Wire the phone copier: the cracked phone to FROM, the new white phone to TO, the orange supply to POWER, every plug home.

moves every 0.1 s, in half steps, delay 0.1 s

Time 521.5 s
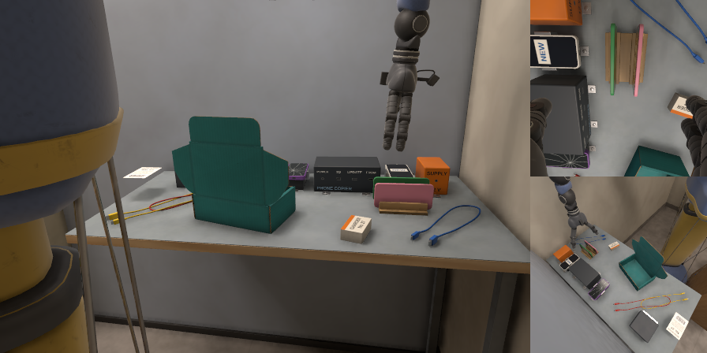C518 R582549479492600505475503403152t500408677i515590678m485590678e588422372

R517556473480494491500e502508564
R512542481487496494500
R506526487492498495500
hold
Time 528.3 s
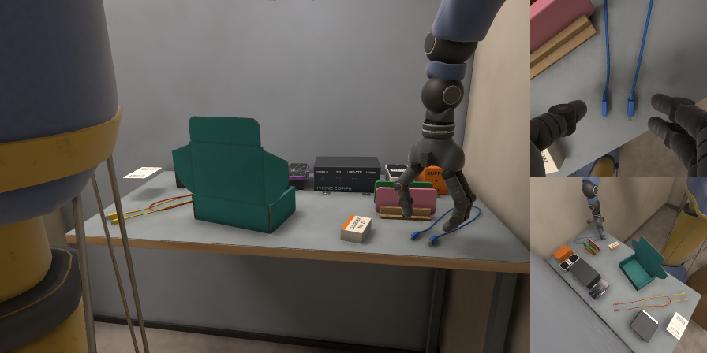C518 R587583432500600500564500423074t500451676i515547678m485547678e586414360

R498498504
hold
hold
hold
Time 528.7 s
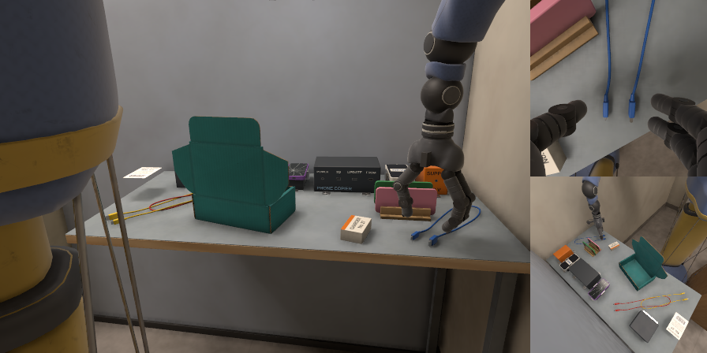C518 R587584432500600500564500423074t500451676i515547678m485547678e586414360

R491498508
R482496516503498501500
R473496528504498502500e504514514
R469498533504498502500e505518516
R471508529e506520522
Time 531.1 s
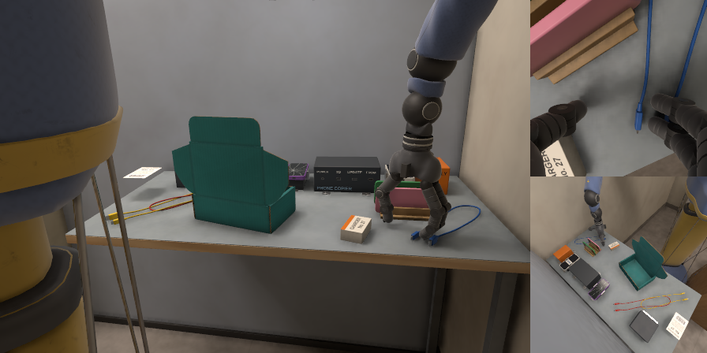C518 R579592441498600503566504425074t500451676i515547678m485547678e588420368

hold
hold
R499500498
R499502498
hold
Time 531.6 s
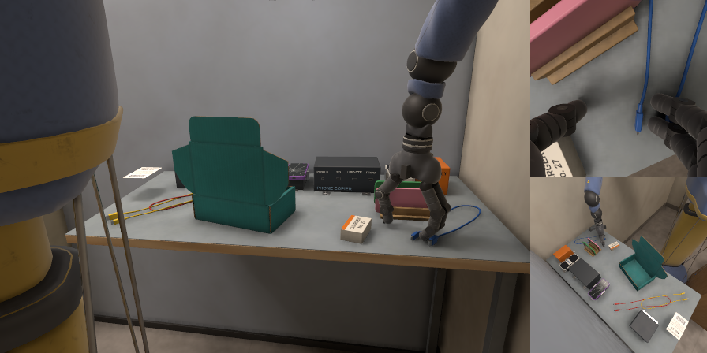C518 R579592441498600503566504425074t500451676i515547678m485547678e588420369

hold
hold
R499496498
R501494495
R505494490e500506488
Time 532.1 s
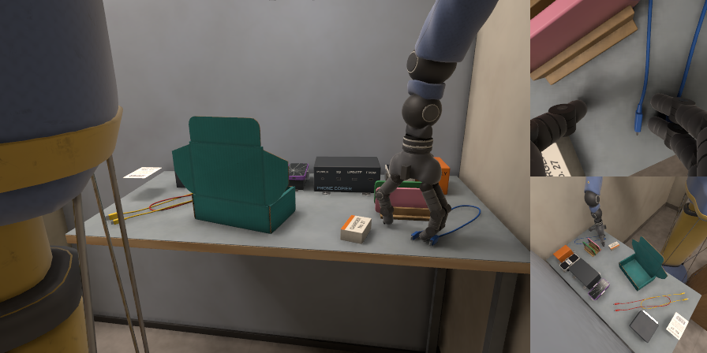C518 R579592440498600503566503425074t500451676i515547678m485547678e588420368

R509494485e499504491
R516496476e499498494
R520498471e498498489
R518500472m500503501e499500487
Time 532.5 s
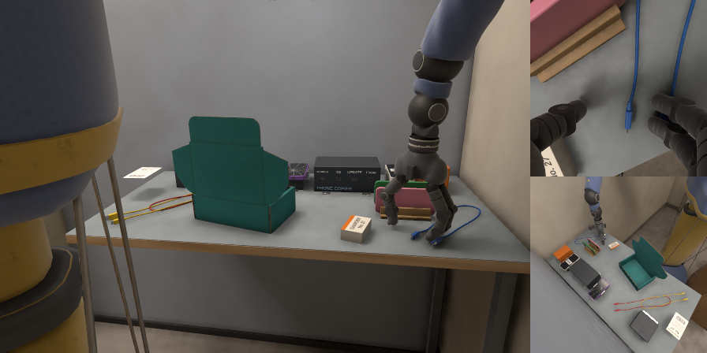C518 R582591437498600503566504425073t500451676i515547678m485545677e587419366

R514502477m500506501
R510502482m500509502
R509502488m500510502
Rm500512502
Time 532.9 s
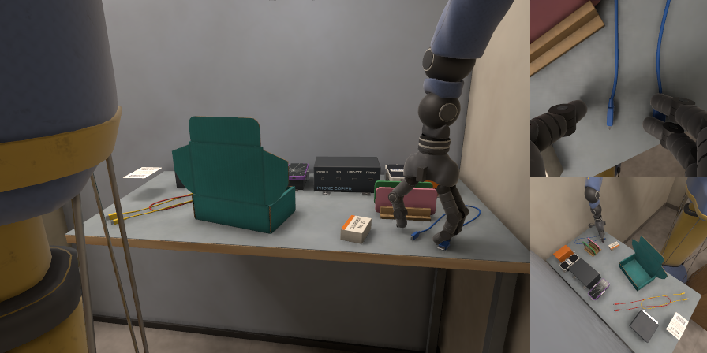C518 R585591433498600503566503425070t500451676i515547678m485540677e587418363

R501502495m500514502
Rm500515502
Rm500517502
Rt500504496i500495494m500506495
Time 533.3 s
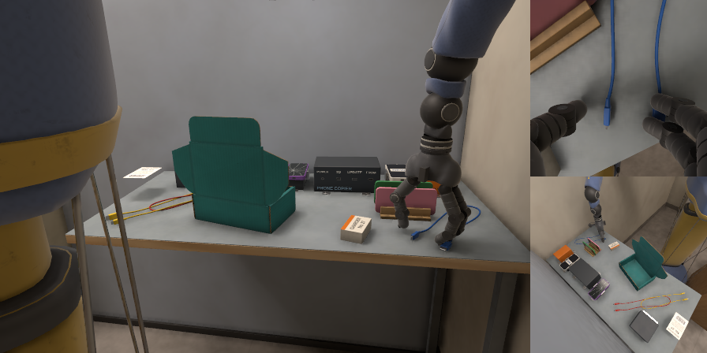C518 R585591432498600502566503425071t500451676i515547678m485542678e587418362

R499502498t500509490i500487482m500493483
R495502503500500500500t500512484i500488483m500489483
R490498506t500512486i500490489m500488488
R488496507499500498500t500508492i500490497m500489496
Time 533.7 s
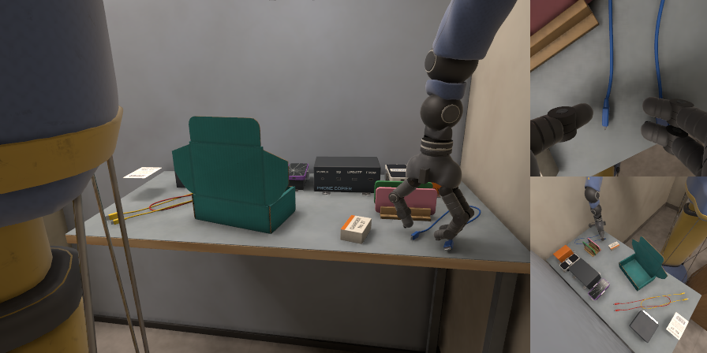C518 R585592432498600502566503425050t500462664i515534662m485535662e587418363

R490496506t500505497i500494500m500490499
R491496505499500498500t500503499i500495500m500494500
R493496504t500504500i500497500m500497500
R493498504499500498500t500506500
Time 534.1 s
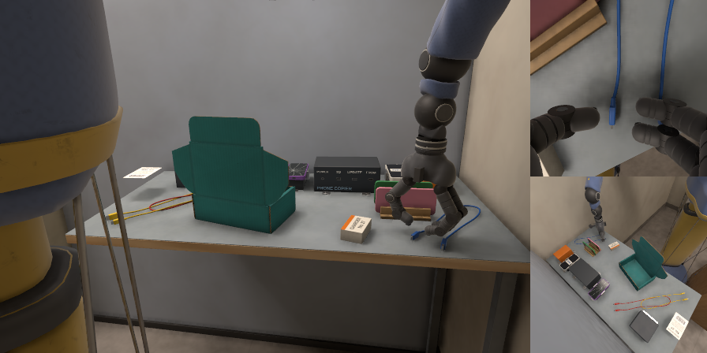C518 R584592434499600502566502425035t500469658i515527660m485526660e587418364

R495498503t500502499i500495499m500496499
R495496503t500503500i500499500m500499500
R494496501497500499500t500502499i500497499m500497499
R494498501t500501500i500501500m500501500
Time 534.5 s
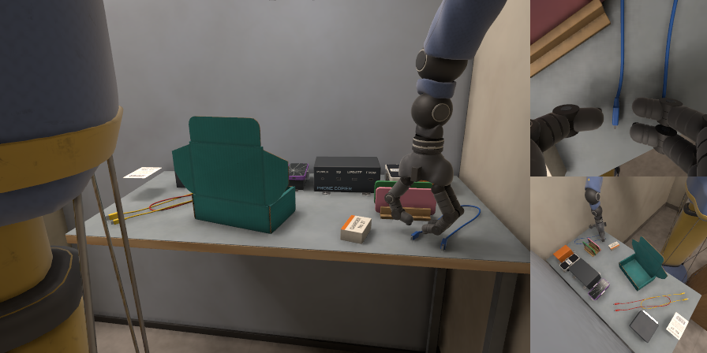C518 R583591434500600500566500425027t500474658i515523660m485523660e587418366

hold
R497498502
Ri500501500
hold
hold
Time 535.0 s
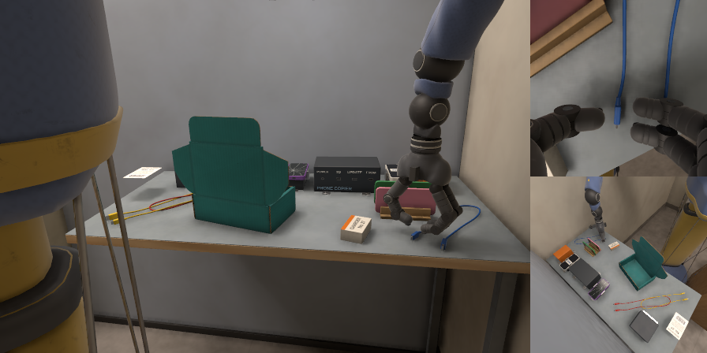C518 R582592434500600500566500425028t500474658i515524660m485524660e587418367

R496500505493502493500t500505500i500495500m500495500
R494502509487506487500e506520560
R492504514483508484500i500495500m500495500e506524571
R493504511483506484500t500503500i500495500m500495500e504524572
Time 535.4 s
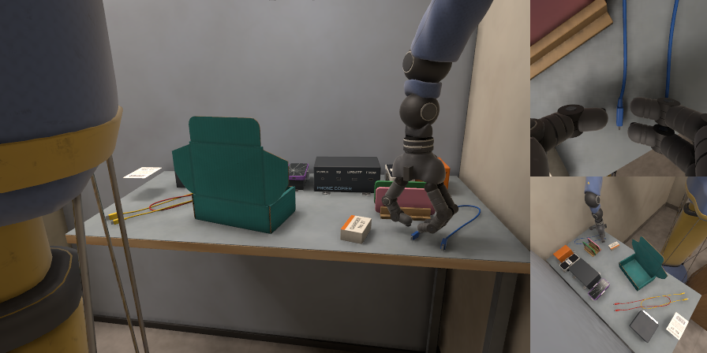C518 R582592435506600494563492423020t500478658i515520660m485520660e588420372

R494508506488504488500
R497510502t500503500
R497508499t500500499
R499506498t500504498i500496498m500496498
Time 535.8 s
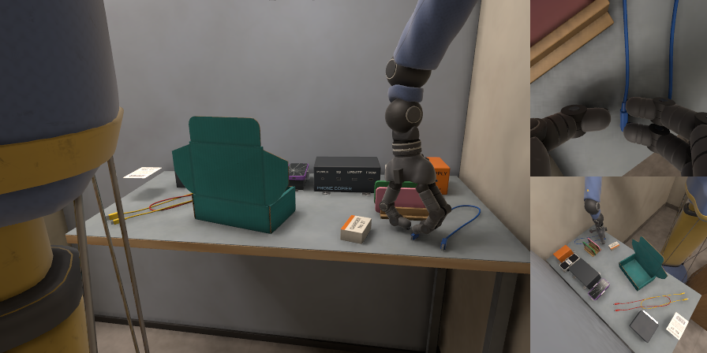C518 R582595437512598487561483422013t500480658i515516660m485516660e588423382

R500502496t500501500i500499500m500499500
R501498495t500504499i500496498m500497499
R503498493t500500502i500502501m500502502
R505498492m500503502
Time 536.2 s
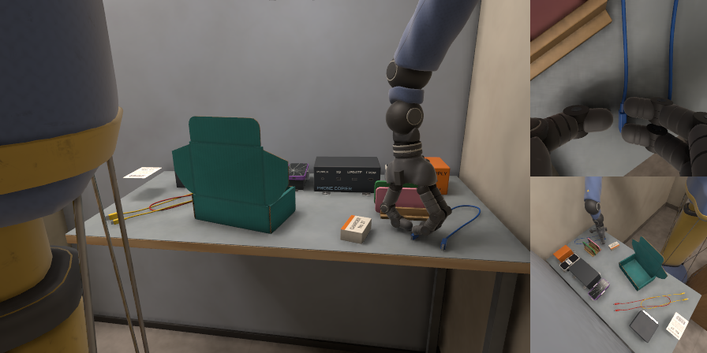C518 R582595436512598487561483422008t500483657i515514659m485513658e588423382

R505500492
R503502493m500504503
R502506496
R501506497m500503503
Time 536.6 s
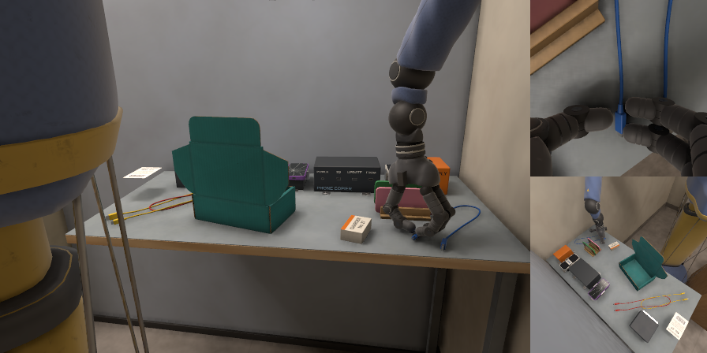C518 R583595435512598487561483422012t500482659i515516660m485517660e588422382

Rm500500501
hold
Rm500498499
hold
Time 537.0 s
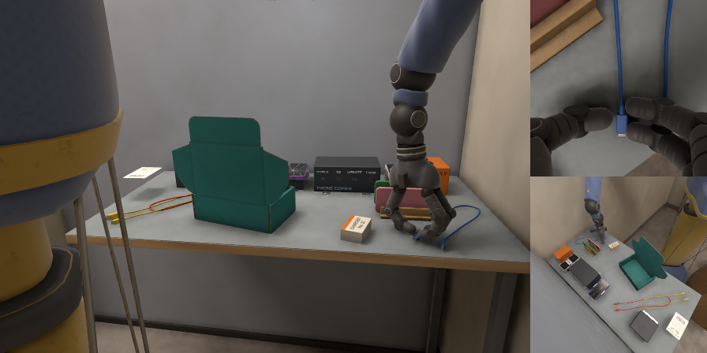C518 R583596435512598487561483422013t500482659i515516660m485519662e588423382

Rm500497499
Rt500505499i500495500m500498499
Rm500499499
Rt500505500i500495500
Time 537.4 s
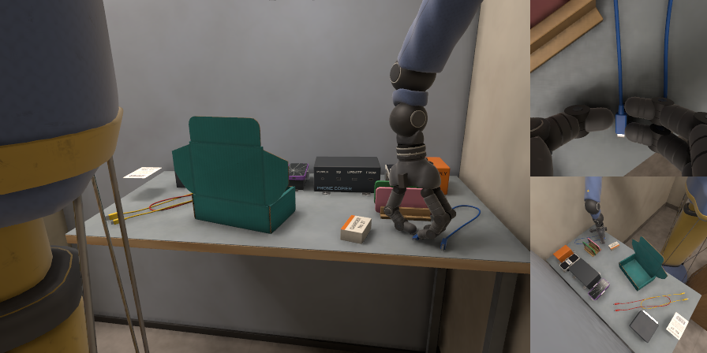C518 R583596435512598487561483422007t500485658i515513660m485518660e588423382

Rt500503500i500495500
Rt500503500i500499500
Rt500500499i500499499m500498499
Rt500501498i500497498m500497499
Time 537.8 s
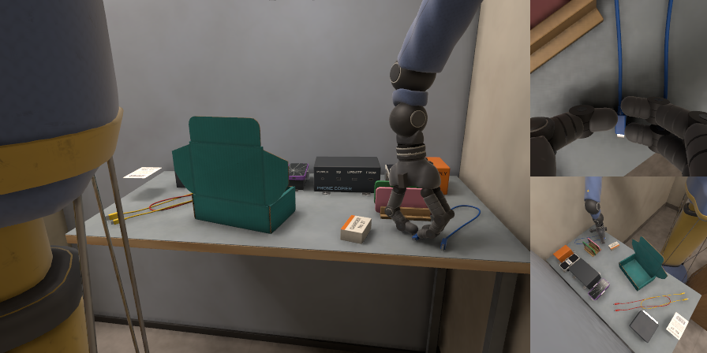C518 R583596435512598487561483422005t500487659i515512661m485518660e588423382

hold
Rt500503498i500496498m500496499
Rm500497499
hold
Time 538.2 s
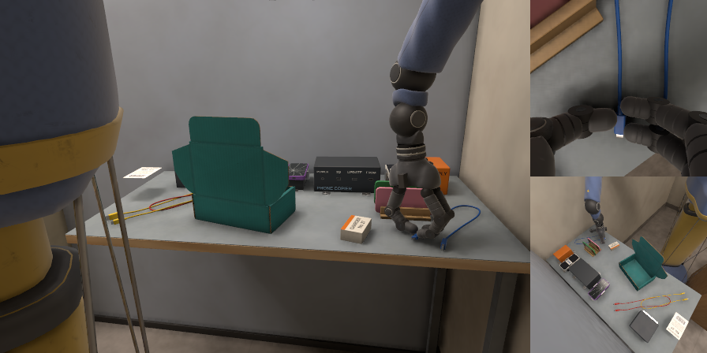C518 R583596435512598487561483422005t500487658i515511660m485517660e588423382

hold
R499500498506500506500
R499502498512500512500e500502469
R501502497516500514500
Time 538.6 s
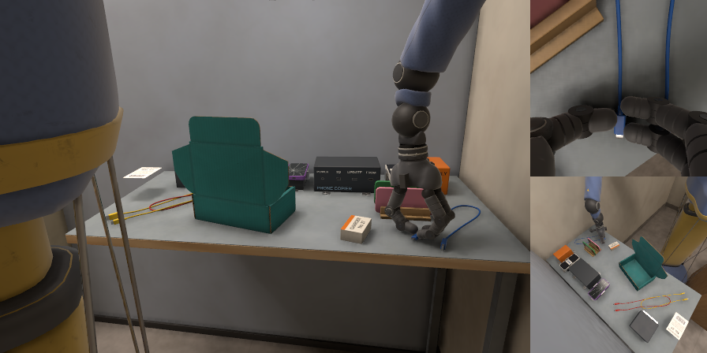C518 R583597435508599491561488422005t500487658i515512661m485516660e588422378

R501502497517500513500
R501502497516500511500
R499502498513500511500
hold
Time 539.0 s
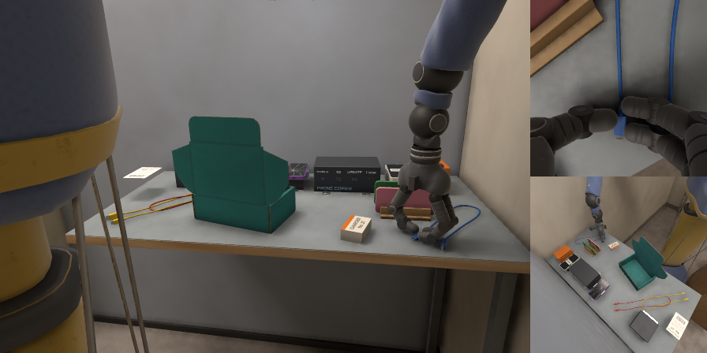C518 R583597435500600501562501421004t500487657i515512661m485517660e588421371

hold
hold
R497500502t500501500m500498500e501512506
R495500503i500499499m500499500e501512506
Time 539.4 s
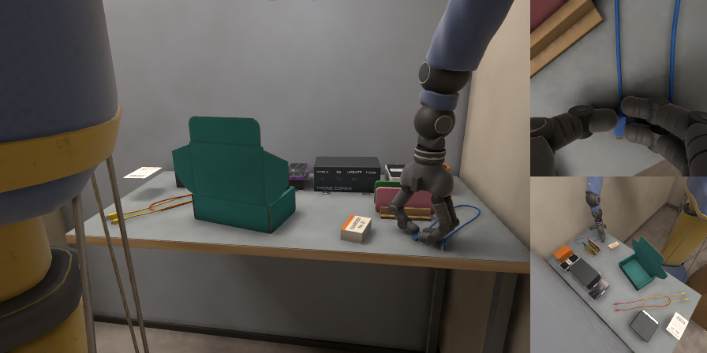C518 R583597435498600503562503421004t500487657i515512661m485517660e588421368

Rt500499500i500501500m500501500
Rt500498500i500502500m500502500
hold
R497498502
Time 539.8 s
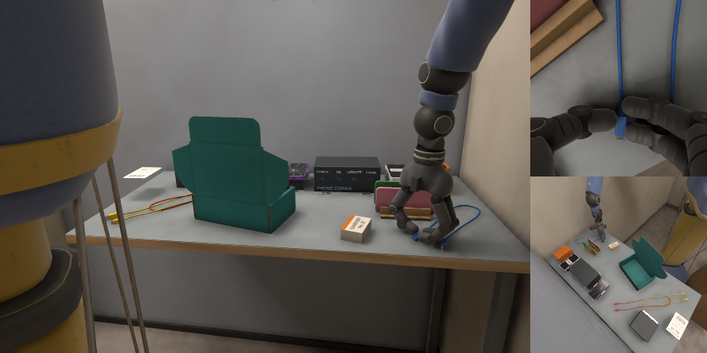C518 R583597435498600503562504421007t500486657i515513661m485519660e588421368

Rt500503501i500499499
hold
hold
Rt500499501
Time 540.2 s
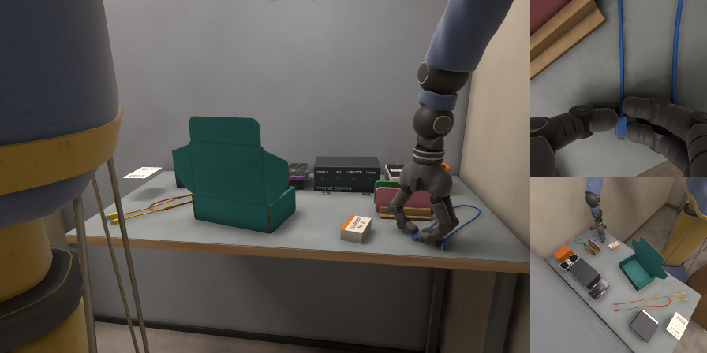C518 R583597435498600503562503421006t500488658i515513660m485519660e588421368

Rt500501499i500497499m500497499
Rt500502498i500496498
Rt500503498m500496499
Ri500496498
Rt500504498m500496499
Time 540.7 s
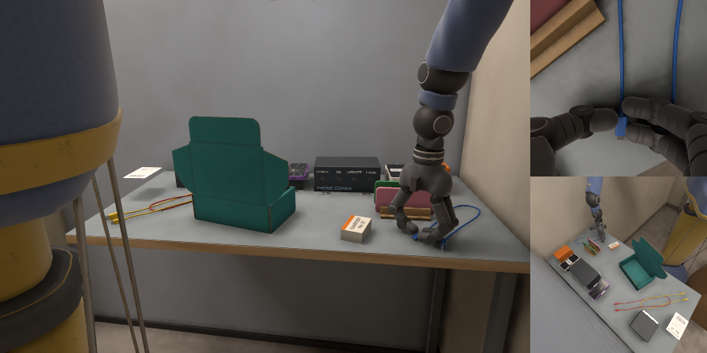C518 R583597435498600503562503421005t500488658i515513660m485518660e588421368

R497496499i500495498
R497490499t500505497m500496498
R497482499i500494497m500495498
R498476501t500506497i500493497
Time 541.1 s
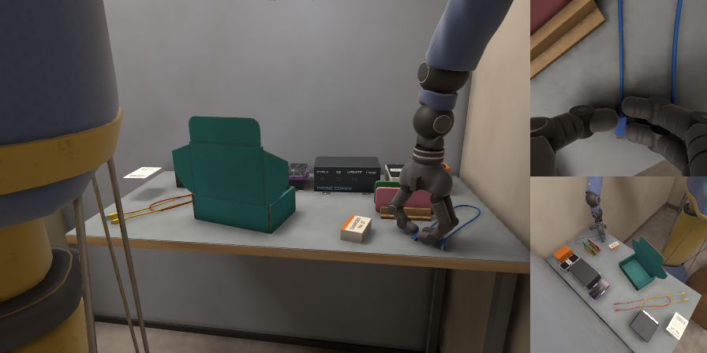C518 R583596435498600503562503421004t500488658i515512660m485517659e587420367

R498472501i500493496m500495498
R498468501t500507496e498492489
R497468499t500508496i500492496m500494498e498494485
R497478499
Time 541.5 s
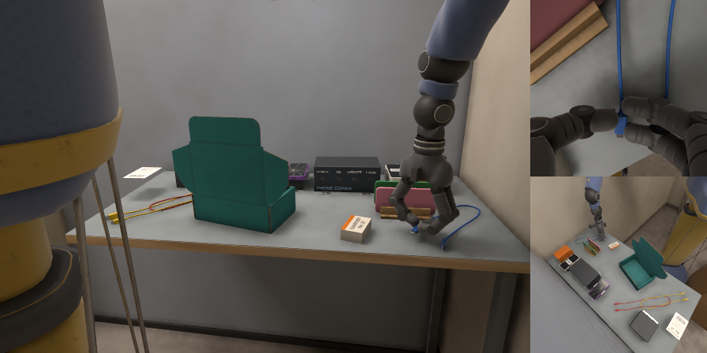C518 R583590435498600503562503421004t500488658i515512661m485517660e587417363

R497490499t500509495i500491495m500493497
Rm500492496
hold
Rt500510494i500489494m500491496
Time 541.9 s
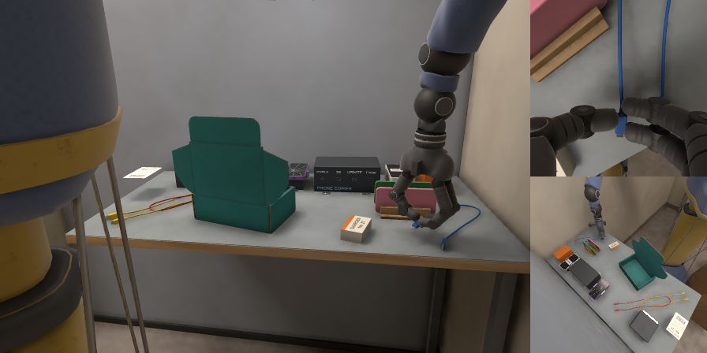C518 R583588435498600503562503421004t500489658i515512661m485517660e587417363

hold
R501494502500502500500t500511493m500490495
R508486505500508500500
R517476508498514501500t500512493i500488493m500489495
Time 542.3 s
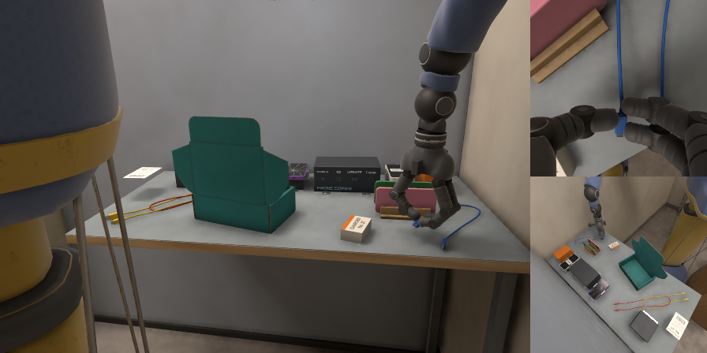C518 R584587435498600503560503420003t500489658i515512661m485517660e586416362

R524468513497518499500
R536458518496528498500t500513491i500487492m500489494e500498496
R549444526496542498500e500504496
R555442537497554499500t500514491i500486492m500487494e501508506
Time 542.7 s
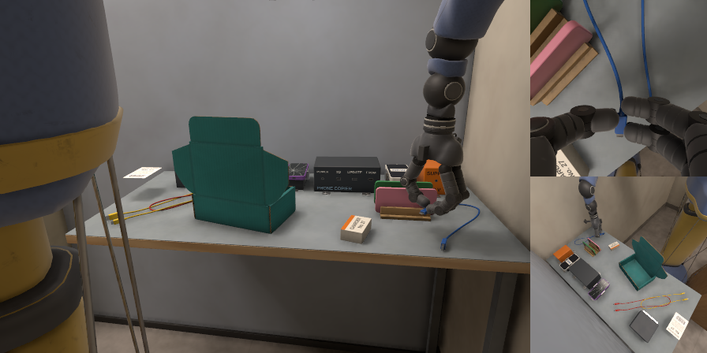C518 R592578439499600501540501409003t500489658i515512661m485517660e586415360

R554452547497562499500e505518516
R552464555496568498500e508530525
R546476556499570498500
R542482557499570498500
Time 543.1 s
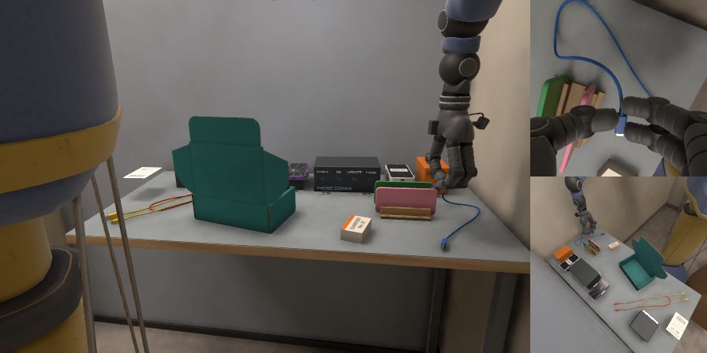C518 R603571449499600500499500400003t500489658i515512661m485517660e587418361

R539484556499570498500e508536544
R535488558499568498500e508538547
R533492555499570498500t500515490i500486491m500487493e507536550
R526496554499570498500e506538552
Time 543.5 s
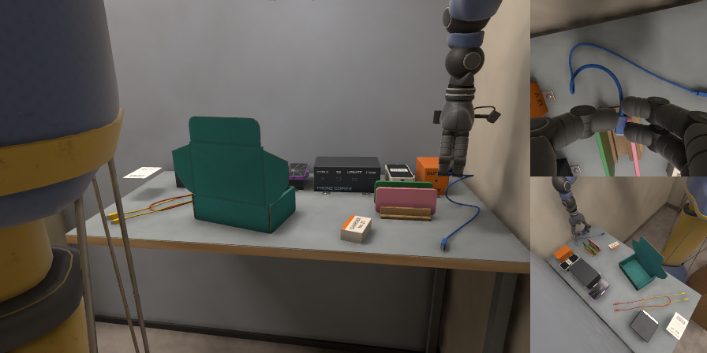C518 R611569461499600500449500414003t500489658i515512661m485517661e588424368

R519500554499570498500e505538553
R513504553499570498500e503532559
R511508552499570498500e503532559
R505512553499568498500e501532563
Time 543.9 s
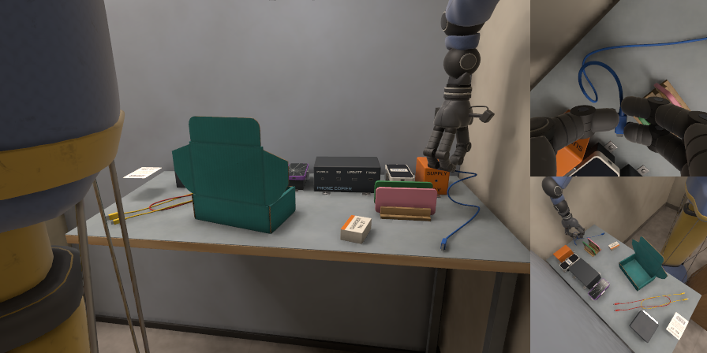C518 R616570474499600500409499459003t500489658i515512661m485517660e589433380

R496518551499568498500
R484526547501566497500
R463538544501560497500
R445544533502546499500
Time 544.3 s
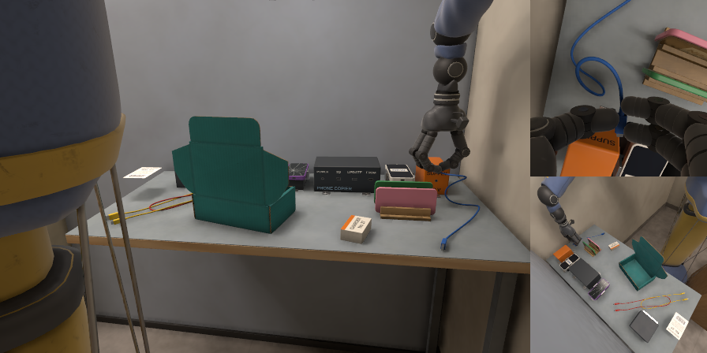C518 R613577485500600500400500506003t500489658i515512661m485517660e589438391

R437542524504528500500e496522528
R441534515507514500500
R452522510510508501500
R465514505513504502500
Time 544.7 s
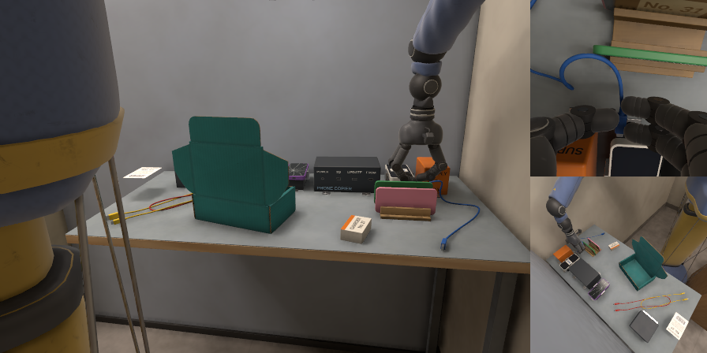C518 R602584489500600503402500521003t500489658i515512661m485517660e588441393

R475506506513500502500
R482502504
hold
hold
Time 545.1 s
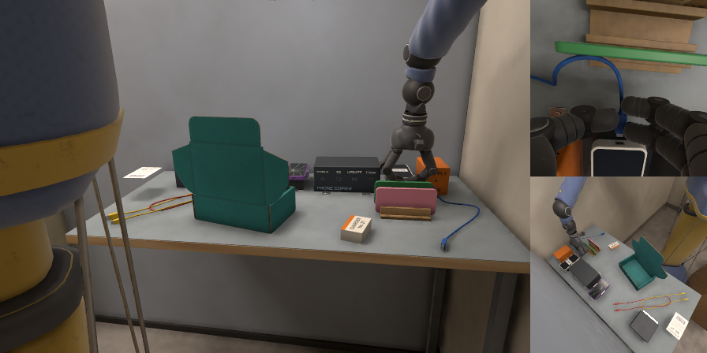C518 R597586491500600509402498521003t500489658i515512661m485517660e588442390

hold
hold
hold
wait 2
R499496503
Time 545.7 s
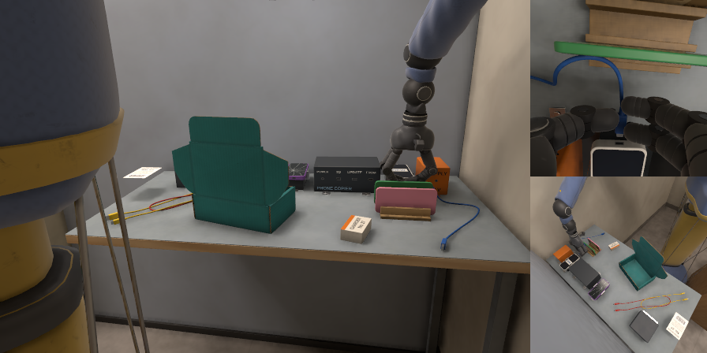C518 R598586491500600509402498521003t500489658i515512661m485517660e588442390

R501496506
R501498509501500502500
R499498510
R500498507
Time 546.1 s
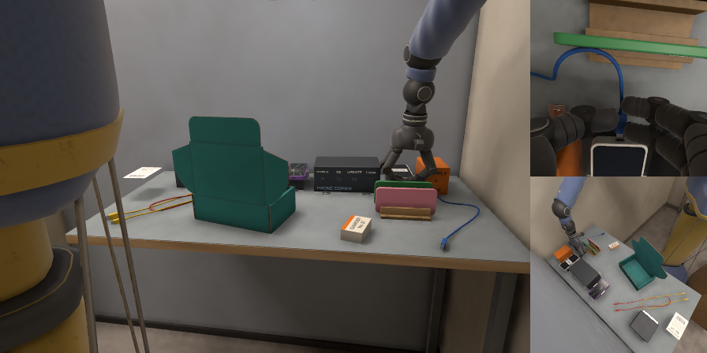C518 R598586493499600509402497521003t500489658i515512661m485517660e588442391

R500498504
R499500503
R500502504
R500502504
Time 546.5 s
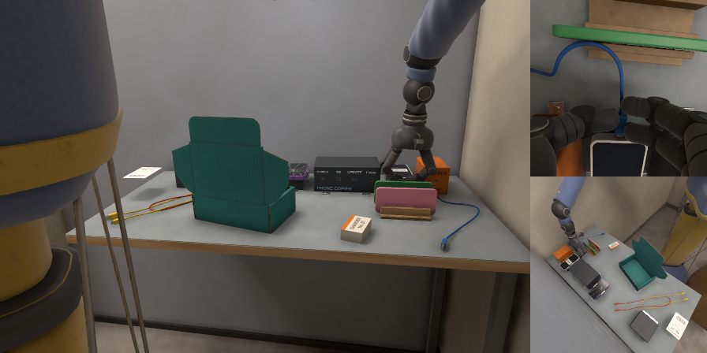C518 R598586494499600510402497521003t500489658i515512662m485517660e588442393

R499502505
R500502507
hold
hold
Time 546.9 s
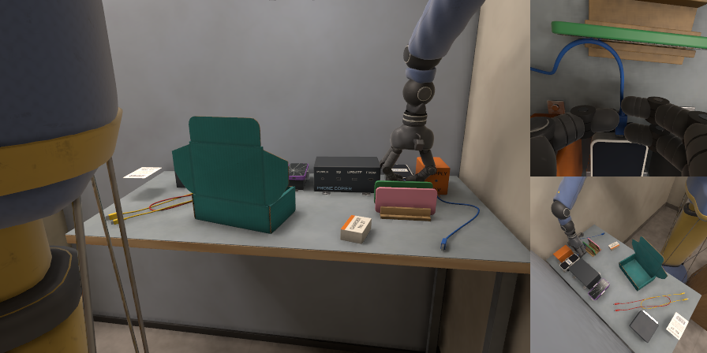C518 R598587494499599510402497521003t500489658i515512662m485517660e588442393

R499500503t500516489i500484490m500485493
R497498499t500518488i500483489m500484492
R497496499
R498496501
hold
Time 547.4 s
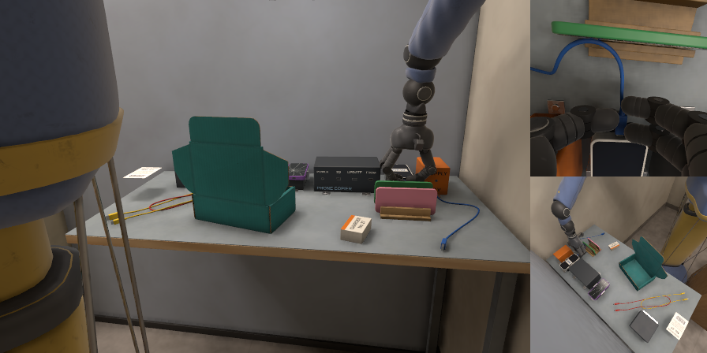C518 R598586494499600510402497521003t500489658i515512662m485517660e588442393

R498498504
R499498505
R500498507
hold
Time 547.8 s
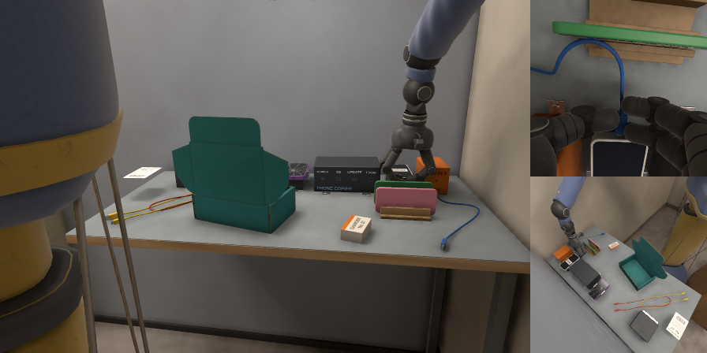C518 R598586494499600510402497521003t500489658i515512662m485517660e588442393

hold
hold
R499498505
hold
hold
R500498507
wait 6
R499498510
hold
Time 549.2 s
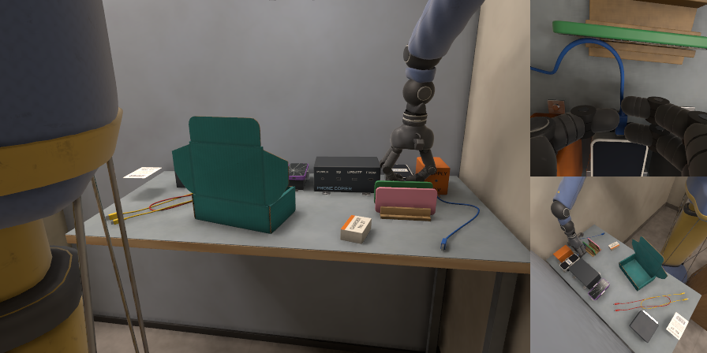C518 R598586494499600510402497521003t500489658i515512662m485517660e588442394

hold
hold
R499496503t500515490i500485490m500486493
R499496498t500504495i500496494m500494496e500508507
R498496497t500491500i500508497m500503499
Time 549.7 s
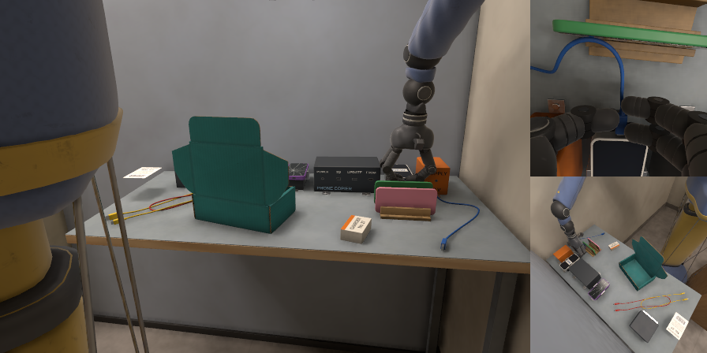C518 R598586494499600510402497521003t500489658i515512662m485517660e588442393

Rt500485502i500512498m500507500
R496500498495498499500t500483503i500513500m500508501
R495504499490496499500t500491501i500508501
R495506499487496498500t500498499i500503500m500502500
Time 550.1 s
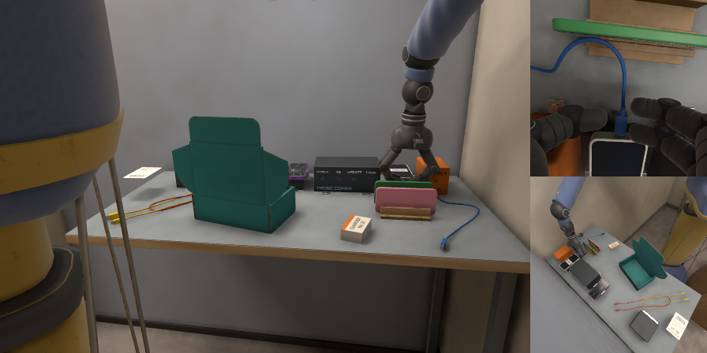C518 R598587494499600507402497520026t500474660i515523659m485523660e588442394

R496506498487498498500
R496502498492498498500i500499500
R496498498
hold
